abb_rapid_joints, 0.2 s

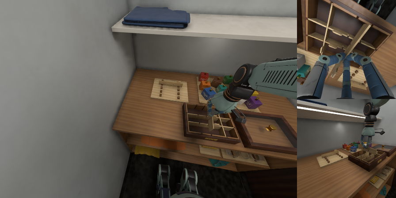R joints 10 -4 117 3 50 -95, 380 -59 119, 10 -1 -99, 10 99 0, 0, tips 0 -10 146, 5 4 145, -6 4 145. Torso joints 122. Base. Camera 64 222 565, 62 10 -78, 16 -99 0
MoveAbsJ [9.6,-4.4,117.0,3.4,49.6,-95.3], vmax, fine, tool0;
g_MoveTo 0.0;
Set_thumb [0.0,-10.2,145.7];
Set_index [4.6,3.9,145.1];
Set_middle [-5.6,3.8,144.6];
Set_torso [121.7];
Set_base [0.0,0.0,0.0];

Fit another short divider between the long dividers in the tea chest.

MoveAbsJ [10.8,-5.3,118.4,3.9,49.0,-100.9], vmax, fine, tool0;
g_MoveTo 21.1;
Set_thumb [0.0,10.9,132.2];
Set_index [-20.1,-11.6,123.2];
Set_middle [18.2,-11.3,123.6];
Set_base [-0.1,-0.2,0.0];
